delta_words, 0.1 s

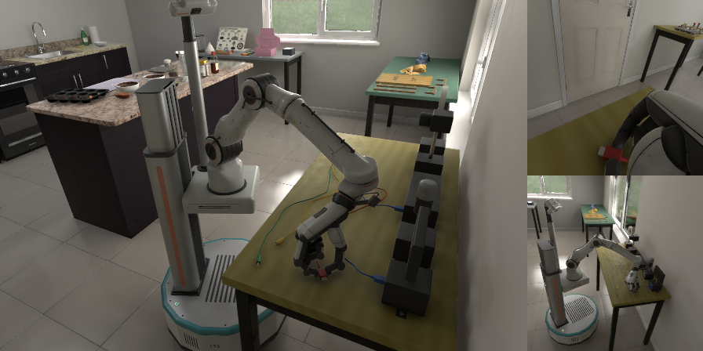R 126 676 654, 5 91 -42, -99 0 -12, 5, tips 24 46 154, 26 83 156, 9 62 92, -14 58 82, -31 58 74. Base. Camera 681, -2 49 87, 100 4 0

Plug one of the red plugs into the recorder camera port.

R right 21 up 20 away 2 ccw 2 close 5t500504499i501496498m500502498r500502498l500500499 B500500500
